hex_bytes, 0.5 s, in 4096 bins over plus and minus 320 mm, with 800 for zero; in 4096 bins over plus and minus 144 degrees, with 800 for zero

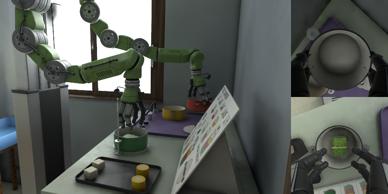R -52 278 880, 0 100 0, 53 0 85, 57, tips 18 -36 146, 18 36 146, -18 36 146, -18 -36 146. L 314 260 1270, 16 98 7, 38 0 -92, 126, tips 19 73 145, 18 -73 146, -18 -72 146, -18 72 146. Base. Camera 384, 0 19 98, 100 -1 0

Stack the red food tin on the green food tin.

6966646DE8027FB800AEF8008438008007BD8008007BD80080084180051E9755967F67FE83514C800800800800800800800800800800800800800800800
